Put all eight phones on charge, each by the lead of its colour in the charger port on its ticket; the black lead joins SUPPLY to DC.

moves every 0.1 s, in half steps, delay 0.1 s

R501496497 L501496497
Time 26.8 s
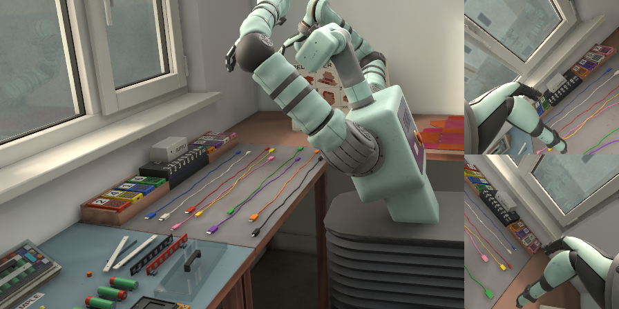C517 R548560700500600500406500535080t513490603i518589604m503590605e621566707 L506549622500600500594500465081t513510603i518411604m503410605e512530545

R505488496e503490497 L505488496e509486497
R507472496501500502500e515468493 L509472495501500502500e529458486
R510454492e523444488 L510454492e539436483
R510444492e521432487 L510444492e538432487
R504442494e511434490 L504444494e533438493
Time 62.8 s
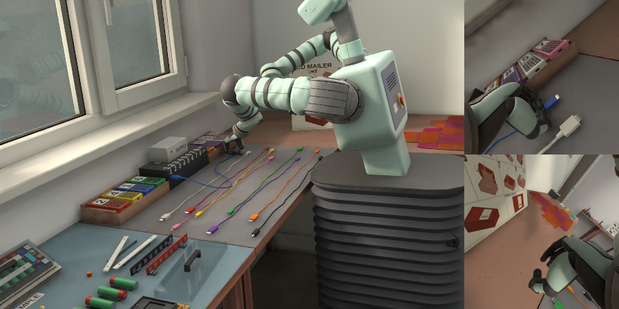C517 R556616734504598517597500475009t514524590i515555592m505537562e595545749 L491643703510598515588499453000t515467587i517454588m506464559e498564619

Lt503484491i503515491
Lt503486492i503514492m500500497
Lt502490494i502511494
Lt502489494i502512494m500500497
hold
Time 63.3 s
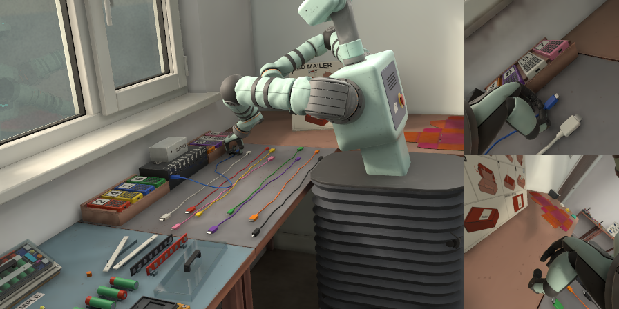C517 R556616734504598517597500475009t514524590i515555592m505537562e595545749 L491642703510598515588499453000t515466589i516454590m506464555e498564619

hold
Lt502486491i502514491m500499499
Lt503483489i503517488
Lt504479485i504519484
Lt505477483i505521482m500499499
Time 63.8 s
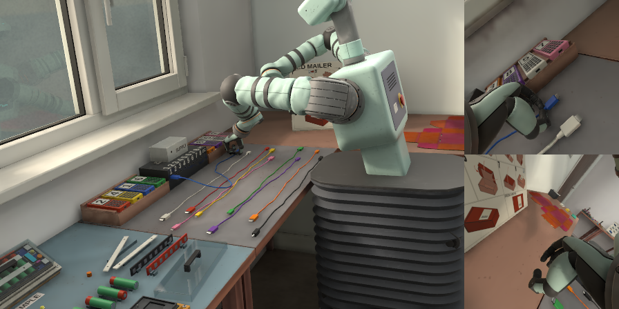C517 R556616734504598517597500475009t514524590i515555592m505537562e595545749 L491642703510598515588499453000t515466589i516455591m506463553e498564619

L503496497t505475480i506523479
L503494495t506474478i507524477
L504486492500498500500t505476480i506523479
L508462478500494500500t505478483i506522482m500500499
L508440461501490502500t504482487i505519486m500499498e485456475
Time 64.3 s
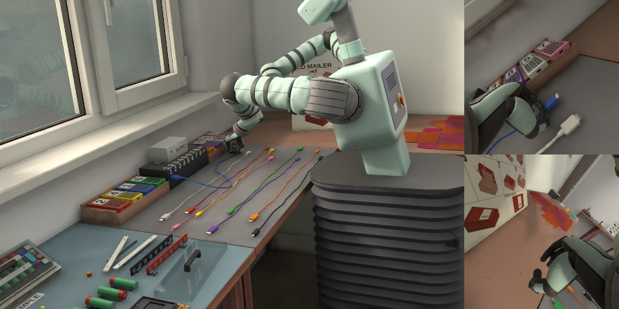C517 R556616734504598517597500475009t514524590i515555592m505537562e595545749 L491640702510598515589499454000t514465590i516454591m506462552e498563619

L500432443498486501500t503485490i503516489
L488436426498482501500t504482487i504518486m500499500
L471450415498480501500t504479484i505520483m500501501
L459464410498480501500t505477481i505522480
L454470408498480501500t506475478i506524477m500501501
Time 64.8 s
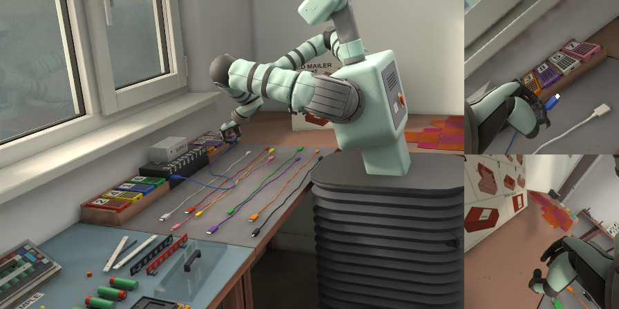C517 R556616734504598517597500475009t514524590i515555592m505537562e594545749 L487625684506598516595500468000t514466590i516455592m506462551e492548607

L452470408497480499500t507473475i507526474
L454472408496478499500i507526475
L454474408496474501500
L455480405496470501500i507526474
L455484405498468501500
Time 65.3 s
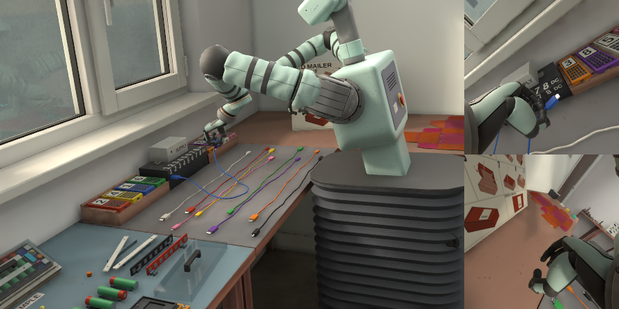C517 R556616734504598517597500475009t514524590i515555592m505537562e595545749 L474619659502599516599500490000t514465591i516454592m506462552e487539587

L457488409498466501500
L462492414496464499500
L466498419496464499500
L468500424498464501500
L472502429498464501500
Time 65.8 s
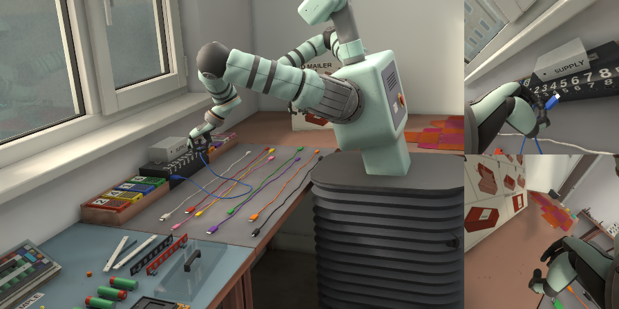C517 R556616734504598517597500475009t514524590i515555592m505537562e595545749 L463617636497599514597499522000t514465591i516454592m506462552e487536572

L476504434498464501500
L476508436498464501500
L478508440498464501500t506474477i507526476
L478510442497464499500t505477481i506523480m500499499
L479510444497464499500t504480485i505520484m500499498
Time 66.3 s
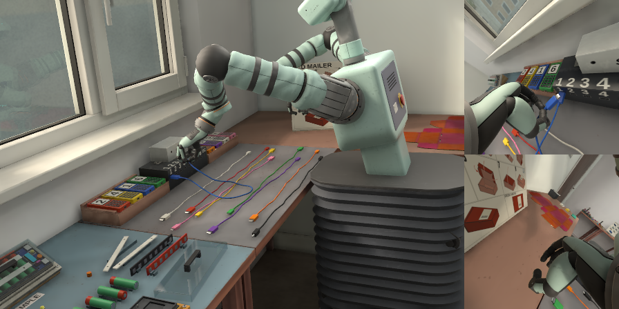C517 R556616734504598517597500475009t514524590i515555592m505537562e595545749 L456619619493599511584500554000t514465591i516454592m506462552e487536564

L481510445498464501500t504484488i504518487
L481510443498464501500t503485490i503516489m500501500
L481510443498464501500
L480510446500464500500
L480510446499464498500
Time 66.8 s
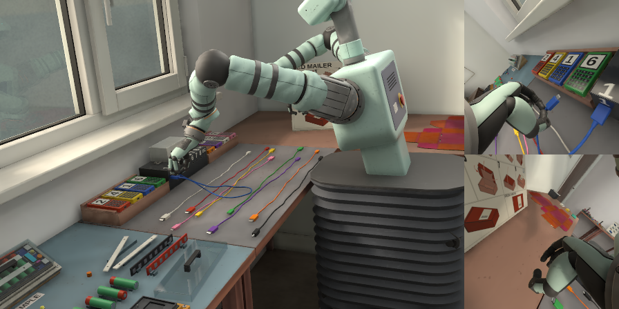C517 R556616734504598517597500475009t514524590i515555592m505537562e595545749 L450623603490599507560500580000t514466591i516455592m506462551e487539559

L480512446497466499500
L476520453498468501500
L470524466500474500500m500500501
L472526486500486500500t503483488i503517488
L480524503t504480485i504519485
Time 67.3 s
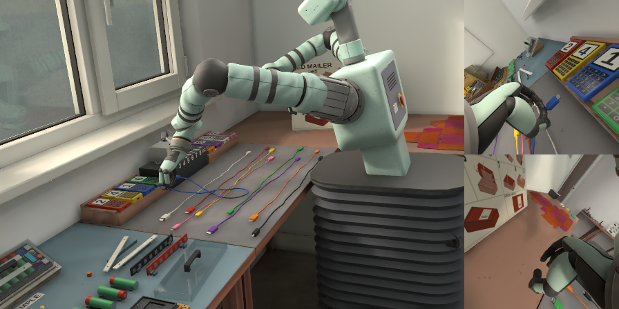C517 R556615734504598517597500475009t514524590i515555592m505537562e595545749 L442629592490599504535500594000t514466591i516455592m506462552e485544557

L489514506t505478482i505521482
L496504501t506475479i506523479
L500498500t505479483i505520483
Lt504482487i504517487m500499499
Lt503484489i503515489m500499500
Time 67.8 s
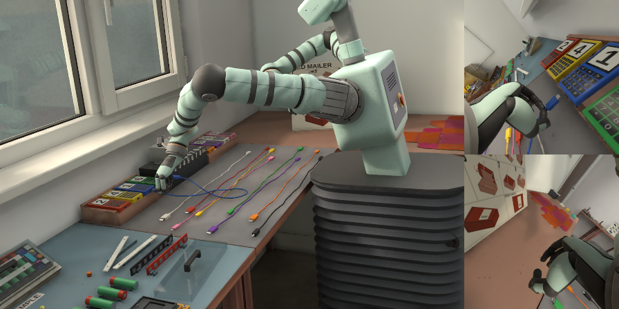C517 R556615734504598517597500475009t514524590i515555592m505537562e595545749 L440632593490599504535500594000t514466591i516455592m506462552e484547560

hold
Lm500500501
hold
L501496497500498500500
hold
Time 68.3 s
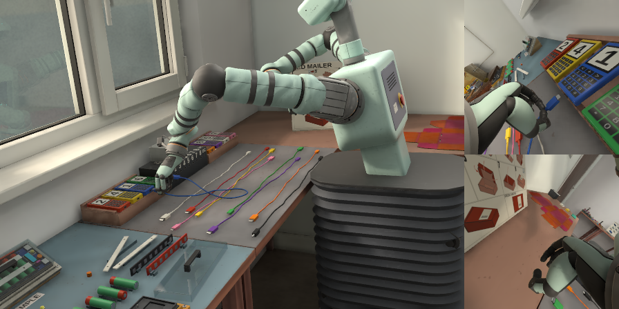C517 R556616734504598517597500475009t514524590i515555592m505537562e595545749 L440632593490599504535500594000t514466591i516455593m506462552e484547560

hold
L502498499
L496500501498500494500
L491502503496500489500
L491502503
L494498502
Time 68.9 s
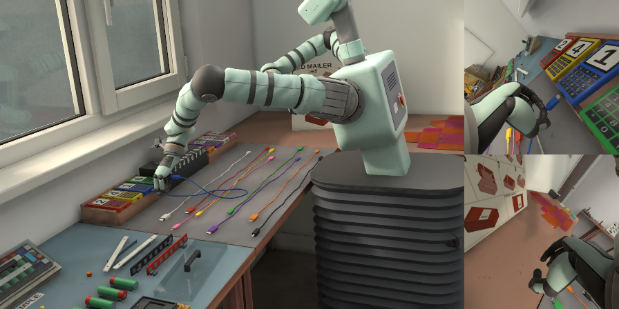C517 R556615734504598517597500475009t514524590i515555592m505537562e595545749 L438633593494600502534500594000t514466591i516455593m506462552e483548562

L495496504
L495496504
L496496501t503483488i503517488
Lt504480485i504519485
Lt505478482i505521482
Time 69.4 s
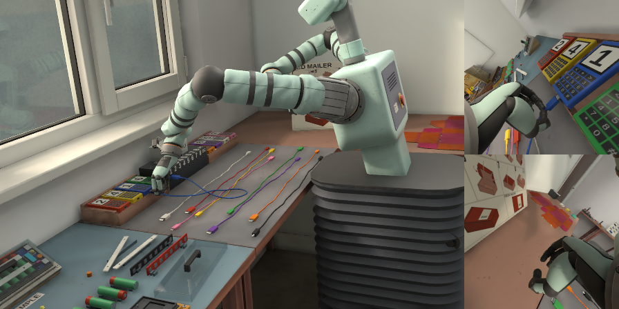C517 R556615734504598517597501475009t514524590i515555592m505537562e595545749 L437633594495600502534500594000t514466591i516455593m506462552e483549564

Lt506475479i506523479
Lt507473476i507525476
Lt507472473i507526473
hold
Li508527472
hold
L496496501
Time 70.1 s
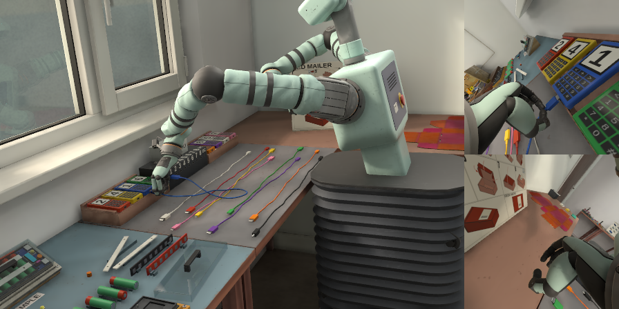C517 R556615734504598517597500475009t514524590i515555592m505537562e594545749 L437633594495600502534500594000t513465591i515454593m506462552e483549564

L494496502
hold
hold
hold
hold
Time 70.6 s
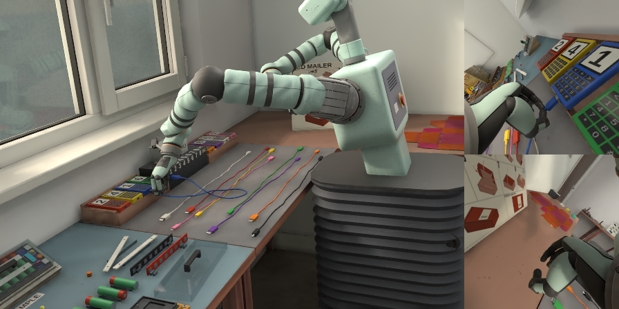C517 R556615734504598517597501475009t514524590i515555592m505537562e594545749 L437633594495600502534500594000t513465591i515454593m506462552e483549564

hold
hold
hold
hold
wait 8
L491492505
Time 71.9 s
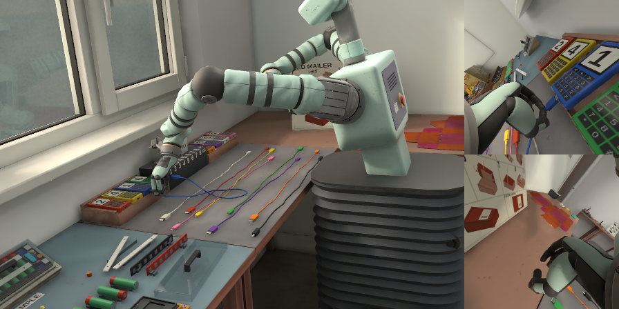C517 R556615734504598517597500475009t514524590i515555592m505537562e594545749 L437633594495600502534500594000t513465591i515454593m506462552e483549564

L488488508
L486490509
L487494506t508473473
hold
hold
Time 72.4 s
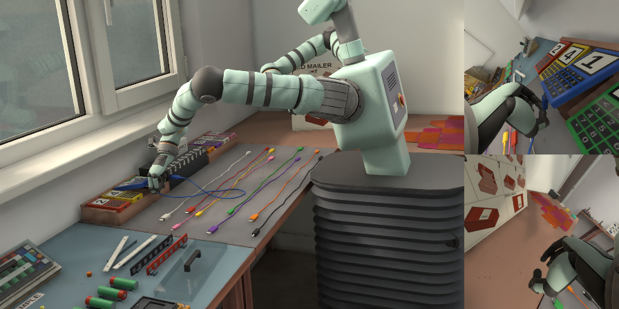C517 R556616734504598517597500475009t514524590i515555592m505537562e594545749 L434632595495600502534500594000t513464591i516454593m506462552e483550566

hold
hold
hold
L502502499498502494500
L504508499496502489500
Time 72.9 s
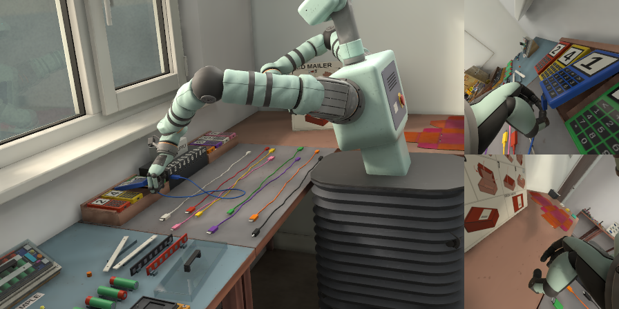C517 R556615734504598517597500475009t514524590i515555592m505537562e595545749 L434632595495600502534500594000t513464591i516454593m506462552e483550566

L504510499496500487500
L504510499495500485500
L506510498495500485500
L505510496496500487500
L505510496496500487500
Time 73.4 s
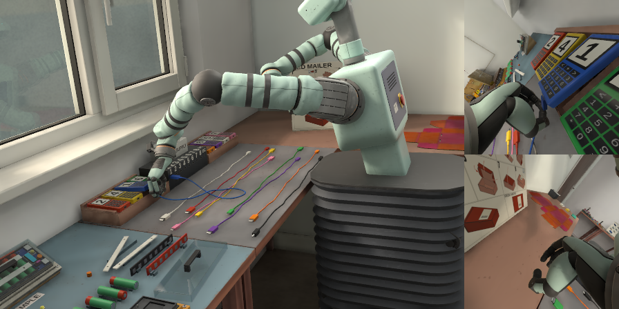C517 R556616734504598517597500475009t514524590i515555592m505537562e595545749 L435635595507600498534500594000t513464591i516454593m506462552e482552569

L505508496494500489500
L513502494497500499500
L520498489503500509500
L523496488504500513500t507475477i507525476
L521494489504500513500t506477480i506524479
